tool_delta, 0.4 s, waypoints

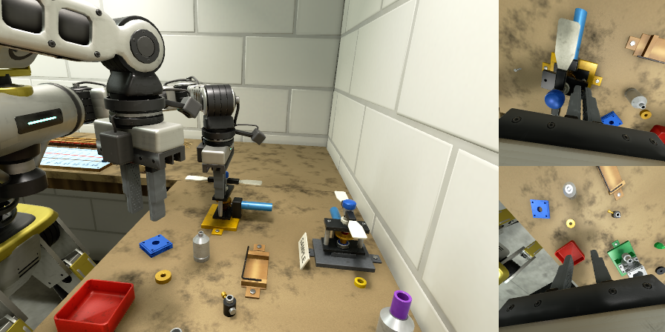R -140 190 356, 0 100 0, 89 0 -46, 32. L -59 272 593, 1 100 9, -11 9 -99, 6. Base. Camera 1210, 1 33 94, 100 -3 0

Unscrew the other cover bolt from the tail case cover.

R500500500 L500499503501500388494 B500500500
